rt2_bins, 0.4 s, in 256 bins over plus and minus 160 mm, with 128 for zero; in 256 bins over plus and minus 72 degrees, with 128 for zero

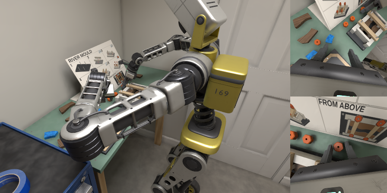R 532 -164 26, 39 23 -89, 51 -86 0, 39. L 427 156 135, 38 -45 -81, -77 -64 0, 65. Base. Camera -71 671 614, 39 -74 -55, -88 -48 2

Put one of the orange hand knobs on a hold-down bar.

0 128 128 123 128 128 128 165 128 128 128 128 128 128 105 128 128 128
